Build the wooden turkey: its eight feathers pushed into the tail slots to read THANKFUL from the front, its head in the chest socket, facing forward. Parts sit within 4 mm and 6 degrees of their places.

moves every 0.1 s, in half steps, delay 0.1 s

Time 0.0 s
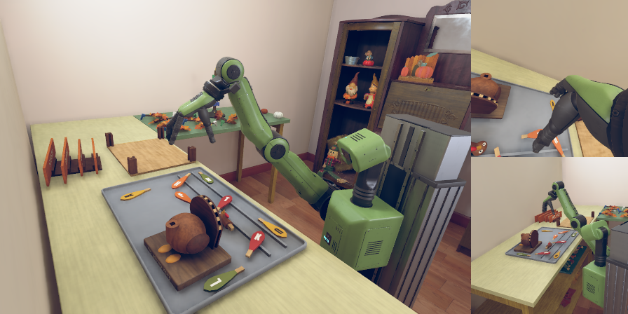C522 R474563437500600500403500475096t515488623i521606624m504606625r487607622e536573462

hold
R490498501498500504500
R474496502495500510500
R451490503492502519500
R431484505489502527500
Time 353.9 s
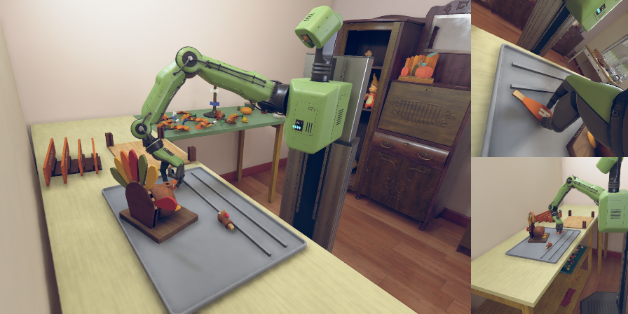C522 R452617471500599485600500502009t515529624i516561625m506544567r490542559e461514504

R500496500t501512497i502488496m500500498
R498492498t501513496i502487495m500500498r500500498
R498488498498500498500t501514496i502486495
R498484500t501515496i502485495m500501498r500501498
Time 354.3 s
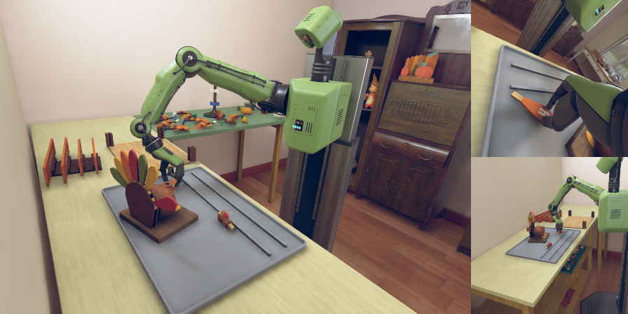C522 R452616471501599485600500502009t515529624i516561625m507544565r490542558e461514504

R498482500499500496500
R500482500501502496500
R504482499503508497500
R509484498502514498500
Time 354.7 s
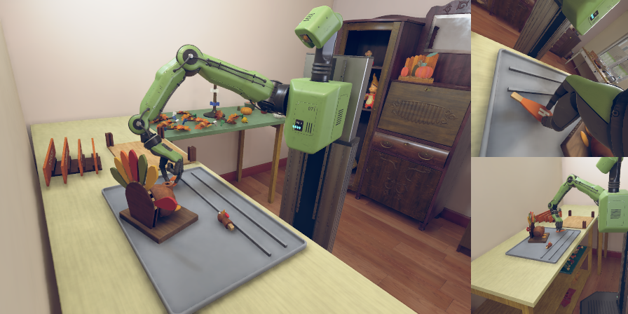C522 R452612471503599485600497500009t515529624i516561625m507545563r490543556e461512506

R513488495504522501500
R520492494506528499500
R522494493508532500500
R524496493508534500500
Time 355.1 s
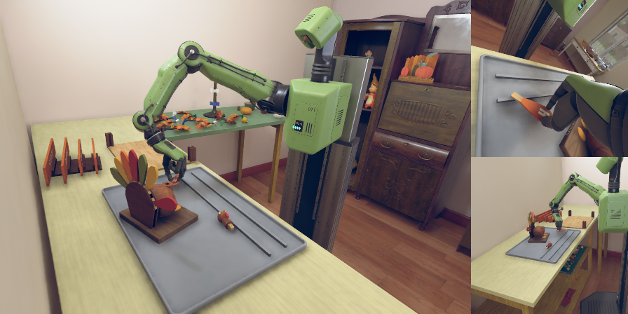C522 R455610469501599489598497480009t515529624i516561625m507545563r490543556e462510511

R526498491508534500500
R528500492506534499500
R529500490506534499500
R531500490506536499500
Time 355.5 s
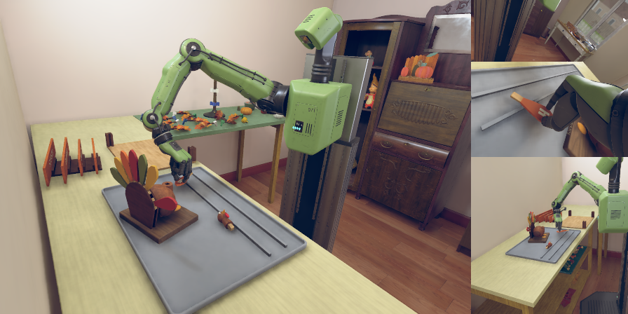C522 R461610468499600495590499456009t515529624i516561625m507545563r490543556e462508517

R531502488504534499500
R531504488504534501500
R527506490502530500500
R522508493500524502500
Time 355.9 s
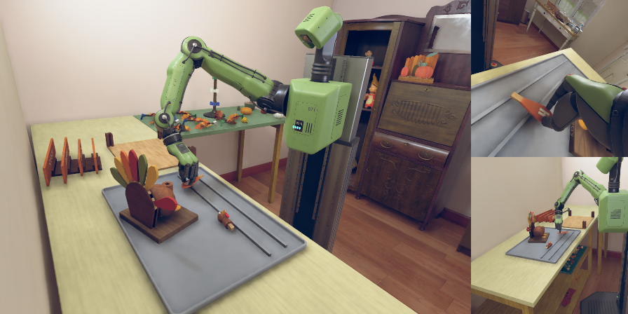C522 R467611465498600499576501435009t515529624i516561625m507545563r490543556e463506521

R516514493499516504500
R509516496499510506500
R505512497499506506500
R502508500
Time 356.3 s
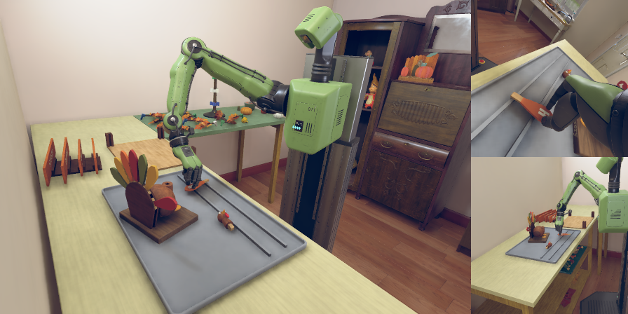C522 R469614464494600498570503429009t515529624i516561625m507545563r490543556e463507522

R502504502500502502500
hold
hold
hold
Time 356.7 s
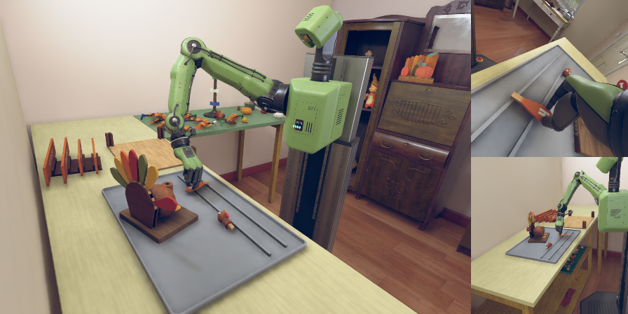C522 R470614465493600498569503428009t515529624i516561625m507545563r490543556e462507522

R500500498
hold
hold
R500500502498504498500
R500502502495508497500
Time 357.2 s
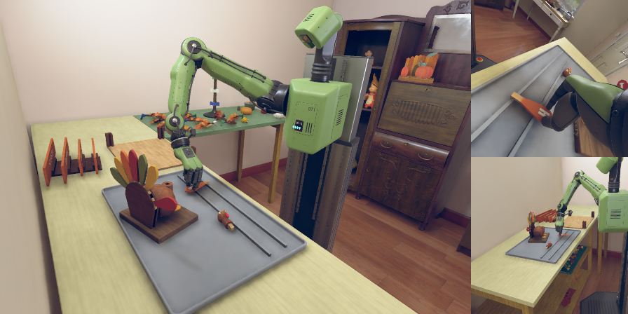C522 R470615465493600498569503428009t515529624i516561625m507545563r490543556e462508523

R500502502
R502502502498504500500i502486495
R500500500t501509497i501493497m500500502r500499502
R500498498500500500500t500498500i500505500m500500504r500499505
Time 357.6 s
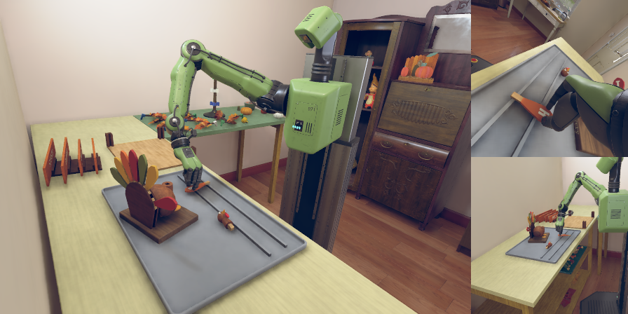C522 R470615465495600496566500425009t515529624i516561625m507545563r490543556e462509526

Rt500490500i499514500m500499506r501497507
R500498500t500488501i499515501m500499508r500498507
R500498500500500498500r500499505
Rm500499505
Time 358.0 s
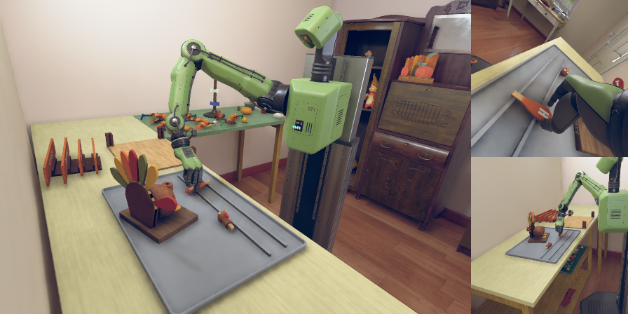C522 R470615465495600496566500425024t515520624i515574625m507544571r490540564e462509526

R500500502
hold
R498502502
hold
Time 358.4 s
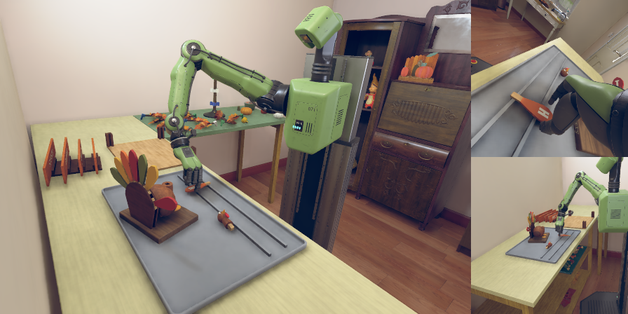C522 R469615465496600496566500425026t515518624i515575625m507543575r490540566e462509526

hold
hold
R500506502497496503500
R499510504497492505500
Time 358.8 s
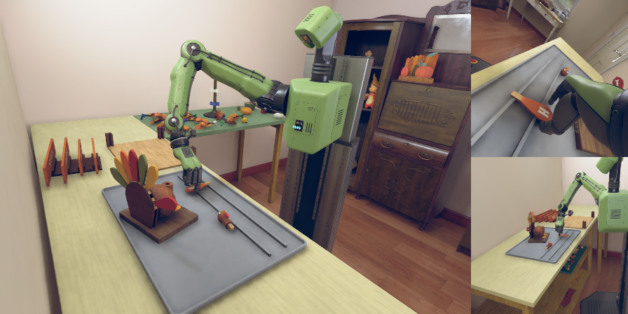C522 R469615465495600495567500426026t515518624i515575625m507543575r490540566e462510526

R501512504495494505500
R502510500495498505500t500506500i500496500
R502506500495500505500i500489500
Rt500506500
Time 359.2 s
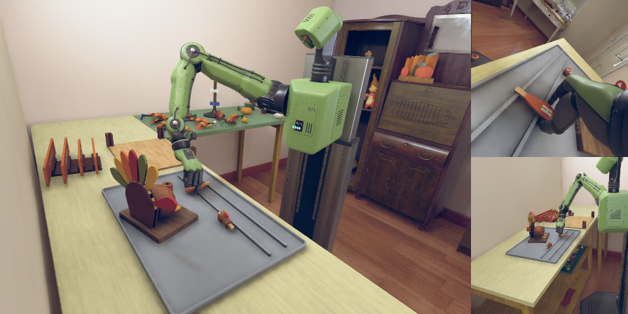C522 R469617466492599492569500428022t515521625i515573625m507543575r490540566e461511527

R500500500t500505500i500495500
Rt500507499i501496499m500500499
Rt501513497i502490497m500500497r500500497
Rt502518495i503484495
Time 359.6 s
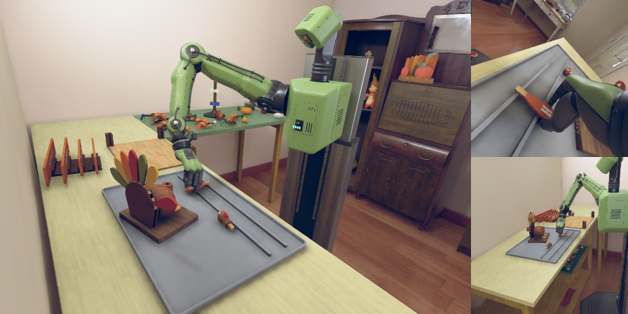C522 R469617466491599491569500427017t515524625i515569625m507543573r490540565e461511528

Rm500500497r500500497
Rt501518495i502482495m500500497r500500497
Rm500500497
Rm500500497r500500497
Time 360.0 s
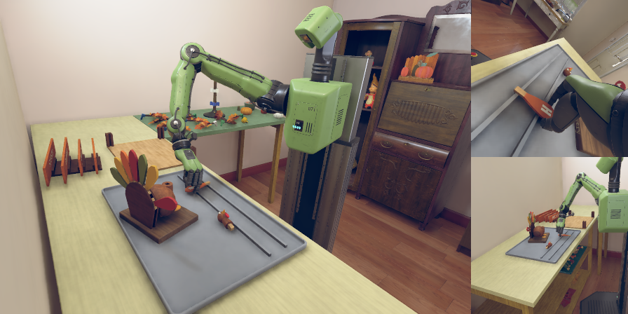C522 R469617466491599491569500427016t515525624i515568625m507543570r490540561e461511528

R500498498t502519495i503481495m500500497r500501497
R498492498501500496500t502520494i503480494m500500497
R498484498504498493500m500500497r500501498
R498476498506496489500m500500497r500501498
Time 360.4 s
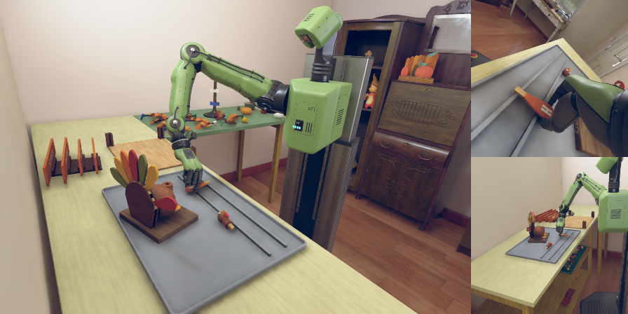C522 R469616465493599492569499428016t515525624i515568625m507543566r490542558e461510527

R495470497506496489500
R477468493500490498500m500501498r500501499
R462470487494484511500
R460484487490482516500
